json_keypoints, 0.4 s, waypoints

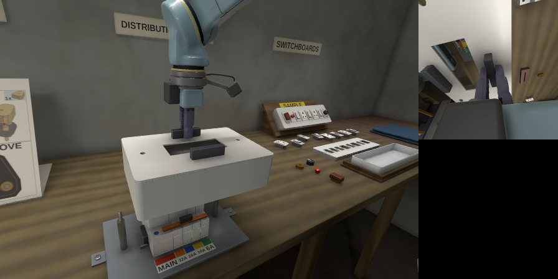R 469 77 200, 1 0 -100, 100 -3 1, 12. Camera 106 238 333, 81 -48 -35, -49 -87 6
{"arm": {"points": [467.7, 76.4, 319.7, 452.9, 77.1, 199.6, 484.6, 76.1, 199.9]}}

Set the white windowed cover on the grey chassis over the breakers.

{"arm": {"points": [462.6, 122.3, 267.2, 452.9, 122.1, 147.2, 473.1, 122.0, 147.3]}}
